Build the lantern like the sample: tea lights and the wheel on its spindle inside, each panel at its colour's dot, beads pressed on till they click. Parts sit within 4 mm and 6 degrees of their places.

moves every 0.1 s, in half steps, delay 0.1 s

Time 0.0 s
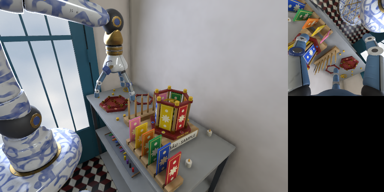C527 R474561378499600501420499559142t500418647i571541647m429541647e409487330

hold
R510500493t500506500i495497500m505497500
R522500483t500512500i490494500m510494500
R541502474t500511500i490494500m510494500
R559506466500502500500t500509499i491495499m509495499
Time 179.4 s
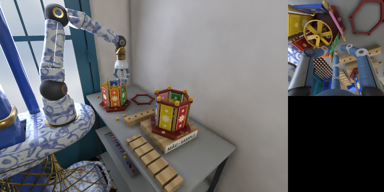C527 R463587471499600500595501469028t500478647i519511646m481511646e400492431

hold
hold
R502516499
R502532499
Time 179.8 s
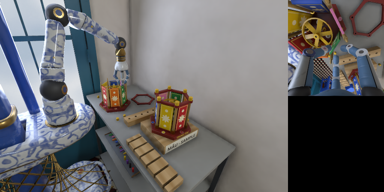C527 R463589471500600501596500471028t500478647i519511646m481511646e401492431

R500534500
R500528500t500503500i498499500m502499500
R500516500t500505500i496498500m504498500
R500506500t500505500i496498500
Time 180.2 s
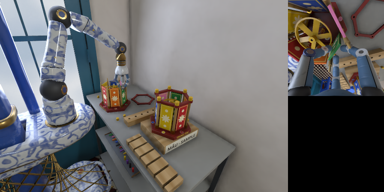C527 R463596471500600500596500470026t500480647i518511646m482511646e402494435

Rt500505500i496498500m504497500
R500500500t500505500i496497500m504497500
Rt500505500i496497500m504497500
Rt500505500i496497500m504498500
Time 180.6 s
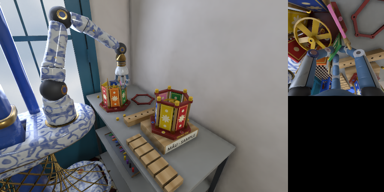C527 R463596471500600500596500470014t500486647i514508647m487508647e402494435

Rt500500499i495497500m502499500
Rt500499500i495497500m499500500
Ri494496499
R500498500i494496499m499500500
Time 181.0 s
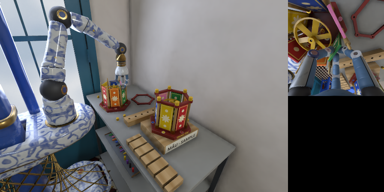C527 R463596471500600500596500470010t500486647i509506648m488507647e402494435

R500494500t500503499i497497498m503498499
R503494498501500502500t500510495i490494493m511494494
R508498497502500506500t500516492i484490488m517490489
R510498497502498506500t500517490i482488486m517490488
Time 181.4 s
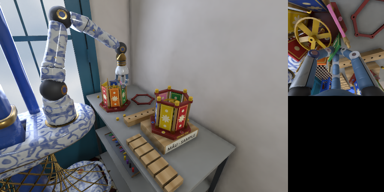C527 R464595471499600501595501470003t500487647i505505646m492505645e402494435

R509498498502498506500t500516491m516490489
R504498499501500504500
hold
hold
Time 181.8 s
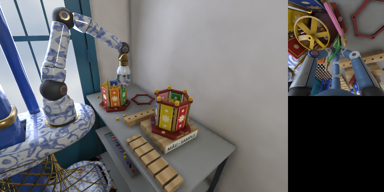C527 R465595471495600502596505471002t500488646i504505645m493505644e404495436

R501502502500494500500
R502504503500488500500t500513493i487490490m512492492
R501506502t500510495i489491492m510494494
R500506500t500509496i491492494m508495496
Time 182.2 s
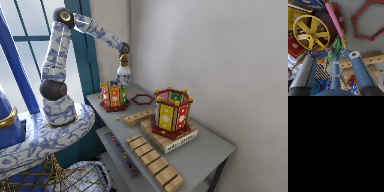C527 R466596471495600502597505475002t500488646i504505645m493505644e405495437

Rt500508496i493493494m507495496
Rt500507496i493493495m506496496
R500500500500498500500t500507497i494494496m505496497
Rt500507497m505497497
Ri495494496
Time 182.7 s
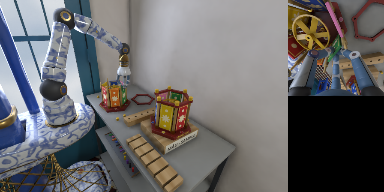C527 R466596471495600502597505476003t500487646i505505645m493505645e405495437

Rt500505498i496496498m503498499
Rt500502499i499499499m501499499
R500502500t500499500i501500500m499500500
R500504500t500499500i501500500m499500500
R500504500t500498500i502501500m499501500
R500504500t500498500i502501500m498501500
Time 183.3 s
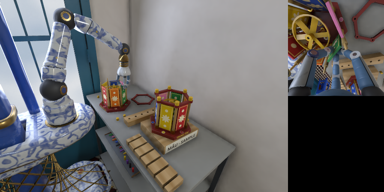C527 R466597471495600501597505477007t500485647i506506646m491506645e405495437

Rt500495499i507503500m495503500
R500494500t500493500i512505501m492504501
R502488499t500495500m493504501
R502484499m495503501
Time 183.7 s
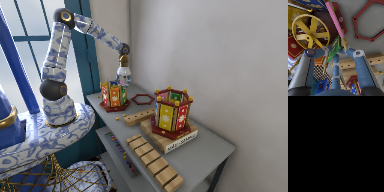C527 R466596471495600502597505477021t500479647i514509646m485509646e405495437

R500484500i503501500
R498484501
R500482500
R502480499m499500500
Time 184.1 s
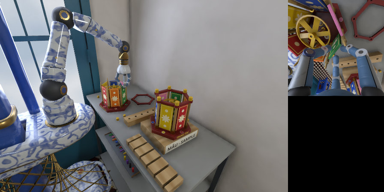C527 R466593471495600502597505477027t500478647i518511647m482511646e405494435

R500480500
R498482501
R500484500
hold
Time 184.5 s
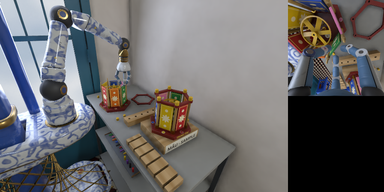C527 R466589471495600502597505477028t500478647i519511647m481511646e404493433

hold
hold
hold
R520494500500492500500
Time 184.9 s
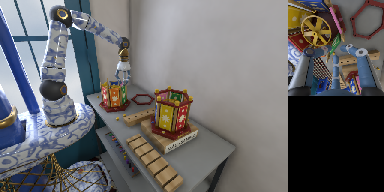C527 R466588471495600502597505477028t500478647i519511647m481511646e404493433

R544492502502482499500
R564502512502472499500e536528541
R574516522502464499500e548540554
R572532533499462498500
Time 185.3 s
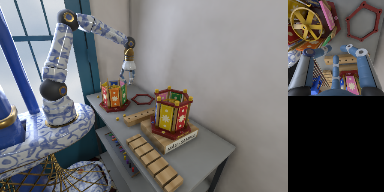C527 R476588473495600501600505493028t500478647i519511647m481511646e409496438

R567546540500462497500
R559560548502462499500
R552568553502462499500
R544576555502462496500
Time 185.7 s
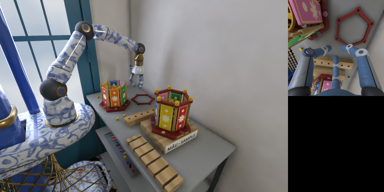C527 R491599482495600499597505522028t500478647i519511647m481511646e422508450

R535582556502462496500
R528584557502464499500
R521580552502466499500
R512562539503474498500
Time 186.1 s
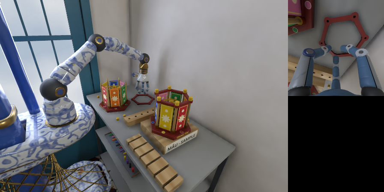C527 R498617494496600498587505549028t500478647i519511647m481511646e433523458

R505542524502482496500
R501520512
R499504506500498500500
hold
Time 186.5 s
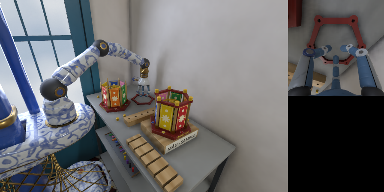C527 R499625499497600498581503558028t500478647i519511647m481511646e436531461

hold
Ri501500500
Rt500487504i512506504m488507504
Rt500457503i538521504m463522504
Rt500434492i561535491m439535491
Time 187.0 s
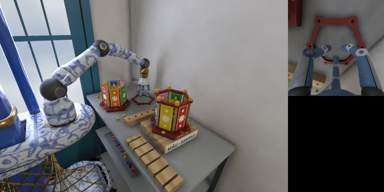C527 R499625499497600498581503559029t500477647i520511647m481511646e437531461

Rt500433478i562536478m438536478
Rt500456478m458524478
Rt500481487i520512485
hold
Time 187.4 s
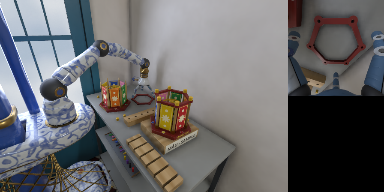C527 R499625499497600498581503558142t500404637i584548639m417548638e437531461

Rt500493493
Rt500497497
R499504498t500502501i497498502m503498502
R499520498t500509508i491495506m509495506
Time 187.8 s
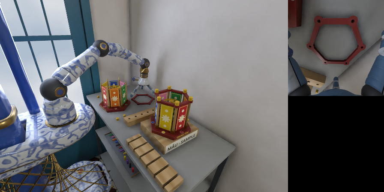C527 R499625499497600498581503558142t500391627i595555629m405555629e437531461

R499536498t500503502i499500500m501500500
R502538499t500505503i495497504m505497504
R500530500502500499500t500504503i497498501m502499501
R500516500i495497503m504497503
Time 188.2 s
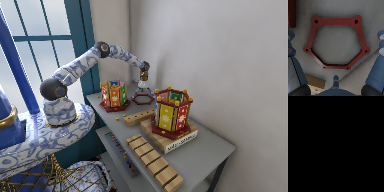C527 R499631499497600498581504558142t500397632i591552632m410552632e438534462

Rt500503503i496498503m503498502
Rt500501500
Rt500504502i493496505m507497504
Rt500502502i498499502m503498503
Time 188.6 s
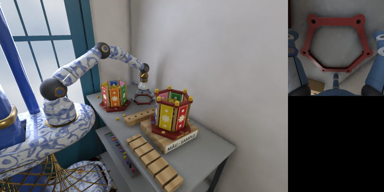C527 R499634499498600499581503558142t500401636i585549636m414549636e438534462

Rt500507506i495497505m506496506
Rt500509507i492495507m509495507
Rt500511507i490494507m510494507
Rt500504503m506497504
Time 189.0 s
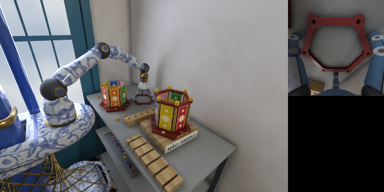C527 R499634499498600499581503558142t500409641i579546642m421545642e438534462

Rt500498499i496498502m502499501
Rt500503501i490494505m509495504
Rt500510503i483490507m516491506
Rt500513504i478487507m520489507
Rm520489507
Ri479489507
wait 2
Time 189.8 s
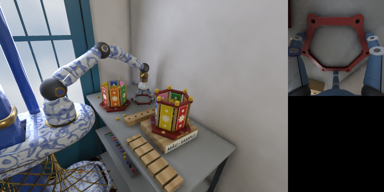C527 R499633499498600499581502558142t500412643i574542645m425542644e438534462

R499498498
R500478500498498501500
R500452503498494501500
R494426512500484500500e484472495
R490406520500472500500e480468493
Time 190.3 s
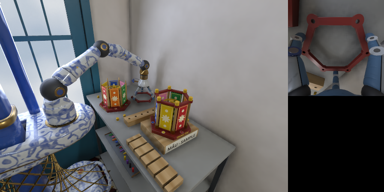C527 R499626499498600499579503562142t500412643i574542645m425542644e437532461

R482400523500466500500
R474400519500464500500
R464400512500464500500
R455404506498464501500
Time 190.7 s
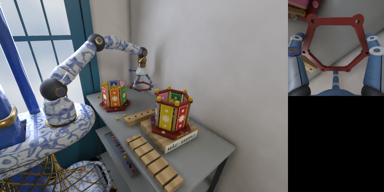C527 R495607504498600499563502578142t500412643i574542645m425542644e432523459

R448410497498464501500
R442418489500464500500t500513504i481489506m520491506
R432426479500464500500
R424438469498464501500
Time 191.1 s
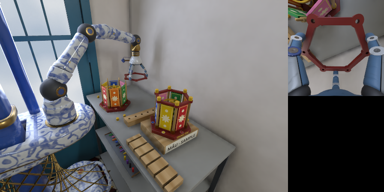C527 R484587503499600499538502592142t500412643i574542645m425542644e423511452

R420456457500464503500
R418472447500464503500
R419490438498464501500
R421508434498464501500t500514505m518490506
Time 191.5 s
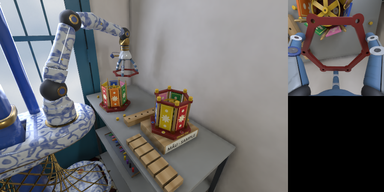C527 R464576493500600499508501600142t500412643i574542645m426542644e411497438

R426524435498466501500
R437532440498468501500
R456530455497476502500
R473522470497484502500
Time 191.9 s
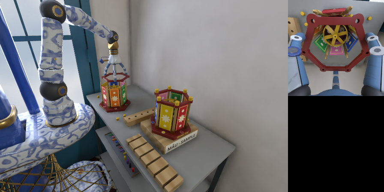C527 R449581479500600499482501598142t500412643i574542645m426542644e403489421

R486510485
hold
R500500500
hold
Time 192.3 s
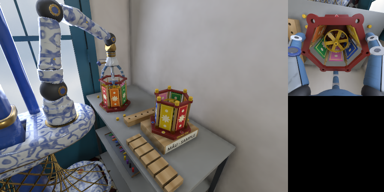C527 R447583476500600498477502597142t500412643i574542645m426542644e401488418

R500502500i481491506
R500508500
R500516503
R500518503
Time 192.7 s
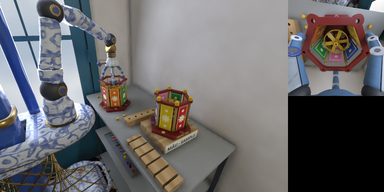C527 R447585476499600498477502597142t500412643i574542645m425542644e402488418

R500518500
hold
hold
R500500500
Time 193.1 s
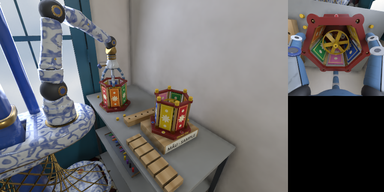C527 R447588476499600497478502597142t500412643i574542645m425542644e402489420

hold
R500502500
R499510498
R500518497t500511504i486493505m513493505
R502512499t500503501i495498502m504498502
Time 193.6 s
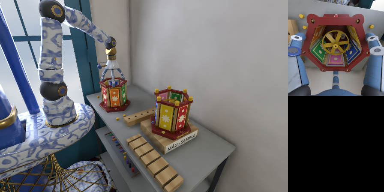C527 R447588476499600498478502597142t500412643i574542645m425542644e402489421

R500506500t500499500i501500500m499500500
Rt500499499i501500499m499500499
Rt500498499i501501499m499501499
Rt500498498i502501498m499501498
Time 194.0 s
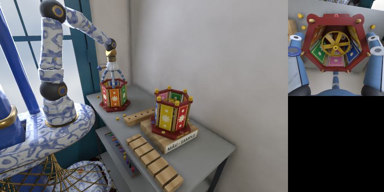C527 R447591476499600498478502597142t500411642i576543644m423543643e403489421

Rt500494496i505503496m495503496
Rt500492494i508505493m492505493
Rt500494496m494504495
Rm496503497
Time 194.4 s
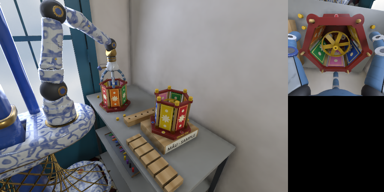C527 R447591476499600498478502597142t500405638i580546640m419546639e403489421

R500498500
R500492500
R500486500t500503503i500500501m502499502
R500482500t500509507i495497505m507496506
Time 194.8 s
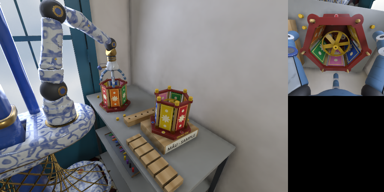C527 R447590476499600497478502597142t500402636i584549636m415549636e403489421

R500480503t500512508i491495507m511494508
R497482510t500513508i489494508m511494508
R495484516500498500500t500510505i490494507m511494506
R493484528501496502500t500508502i491495504m510494503
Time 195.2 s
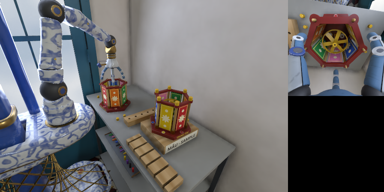C527 R446586477499600498477502597142t500416646i576544643m426543645e402489420

R492484536501494502500t500506500i490494502m510495501
R490484543503494500500t500504500i491495501m510495500e496506525
R488486544503494500500t500504500i490494500m510494500
R488488547503492500500t500506500i490494500m510494500
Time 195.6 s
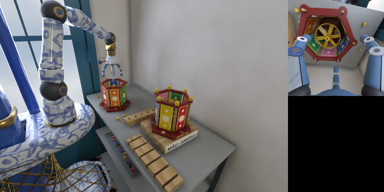C527 R445583485499600498474501596133t500423647i564537647m438536647e402490424

R489492548501492502500t500509500i490495500m510494500
R488494547501492502500t500509500i490494500m510494500
R488496547503492500500t500509500i490494500m510494500
R488500547504492502500t500508500i490494500m510494500
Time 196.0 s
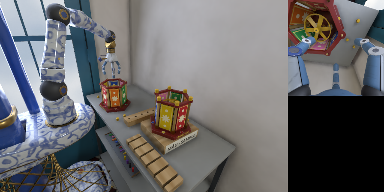C527 R442581495498600499468500595107t500433647i552530647m450529647e402492430

R489502548504492502500t500508500i490494500m510494500
R489506548503492500500t500509500i490494500m510494500
R488510547503492500500t500509500i490494500m510494500
R488516544504492502500t500510500i490494500m511494500
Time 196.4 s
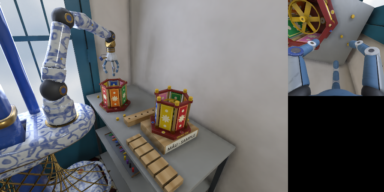C527 R439581506497600501462498592081t500444647i540523647m462522647e403495437

R490520543504492502500t500509500i489494500m511494500
R491524542503490500500t500511500i489494500m511494500
R490528540503490500500t500512500i489494500m509495500
R492530536504492502500t500513500i495497500m505497500
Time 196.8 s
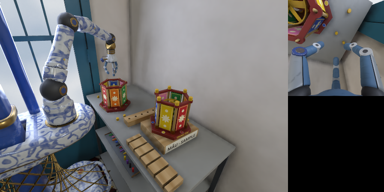C527 R436586516496600502456496590054t500456647i527516647m475515647e404499444

R492534533504492502500t500513500i495497500m503498500
R494538532503494500500t500513500
R494540529503494500500t500503499i493496498m505497498
R494540525503494500500t500502500i499499500m501500500
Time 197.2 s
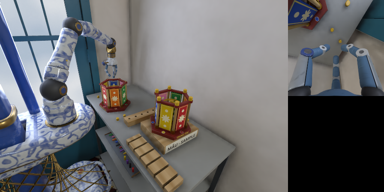C527 R434595524495600504450494587031t500475647i520511647m480511647e406504451

R495542524503494500500t500503500
R496544521503494500500t500504500
R497544520503494500500m499500500e498522524
R496546518503494500500
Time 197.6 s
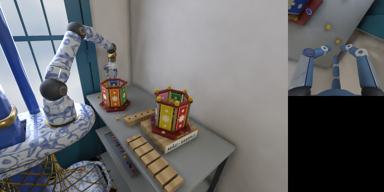C527 R433604529494600505446493584028t500477647i519511647m482511647e407509457

R498548517
R500546513502498499500
R498544511502496499500
R498542511503496500500
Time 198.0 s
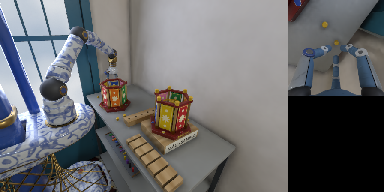C527 R433615533495600506444492582028t500478647i519511647m481511647e408514462

R500538510
R499530506
R499520506500498500500
R500516503
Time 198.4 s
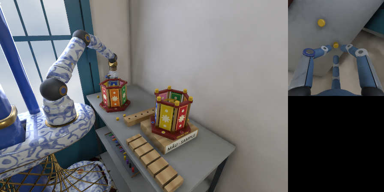C527 R433623535494600506442491581028t500478647i519511647m481511647e409519465

R500514503
R498510501
R500504500
hold
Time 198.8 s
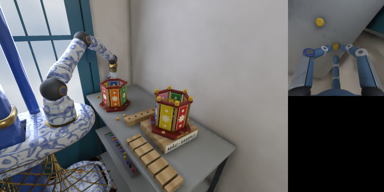C527 R433625535494600506442491581028t500478647i519511647m481511647e409521467

hold
R500512500
R498526501
R498528501
R499522498t500503500i497498500m502499500
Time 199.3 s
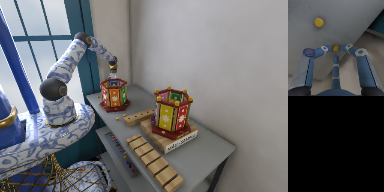C527 R433628536494600506442491581028t500478647i519511647m481511647e410522468

R499514498t500505500i495497500m504498500
R500506500503500500500t500505500i495497500m504498500
Rt500505500i495497500m504498500
Rt500505500m504497500
